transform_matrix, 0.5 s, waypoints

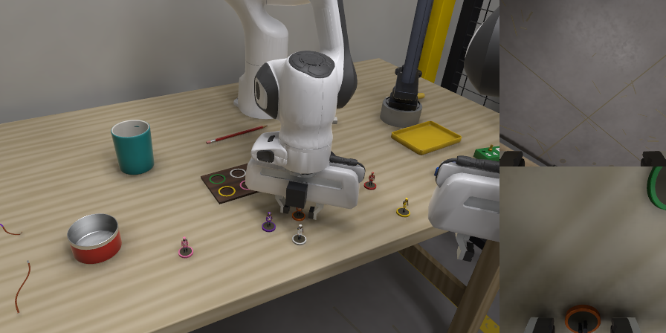R 485 -154 18, 0 0 -100, -3 100 0, 38. L 648 134 148, 0 0 -100, 0 100 0, 80. Camera 1080 -36 508, -79 -28 -55, -34 94 0
right matrix: -0.999 -0.034 0.000 0.485 -0.034 0.999 0.001 -0.154 0.000 0.001 -1.000 0.018; gripper: 0.038
left matrix: -1.000 0.001 0.001 0.648 0.001 1.000 0.000 0.134 -0.001 0.000 -1.000 0.148; gripper: 0.080

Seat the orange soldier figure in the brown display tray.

right matrix: -0.999 -0.033 0.002 0.485 -0.033 0.999 0.002 -0.154 -0.003 0.002 -1.000 0.014; gripper: 0.022
